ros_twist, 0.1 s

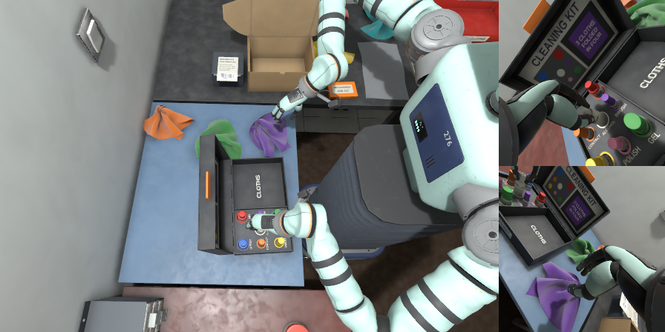R 386 -170 151, 0 0 -100, 97 26 0, 27, tips 13 20 104, 18 60 105, 4 60 105. L 469 153 94, 0 0 -100, -100 9 0, 12, tips 13 -26 105, 18 -50 105, 4 -52 105. Base. Camera 518 294 870, -2 -39 -92, -100 1 2

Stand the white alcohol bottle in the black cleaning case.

right_twist: {linear: {x: 0.000, y: 0.000, z: 0.000}, angular: {x: 0.00, y: 0.00, z: 0.00}}
right_gripper: {position: 0.028}
right_thumb: {thumb_x: 0.000, thumb_y: 0.000, thumb_z: 0.000}
right_index: {index_x: 0.000, index_y: 0.000, index_z: 0.000}
right_middle: {middle_x: 0.000, middle_y: 0.000, middle_z: 0.000}
left_twist: {linear: {x: 0.002, y: 0.002, z: -0.008}, angular: {x: 0.00, y: 0.00, z: 0.00}}
left_gripper: {position: 0.000}
left_thumb: {thumb_x: 0.000, thumb_y: 0.000, thumb_z: 0.000}
left_index: {index_x: -0.004, index_y: -0.010, index_z: 0.006}
left_middle: {middle_x: 0.000, middle_y: 0.000, middle_z: 0.000}
cmd_vel: {linear: {x: 0.000, y: 0.000}, angular: {z: 0.00}}
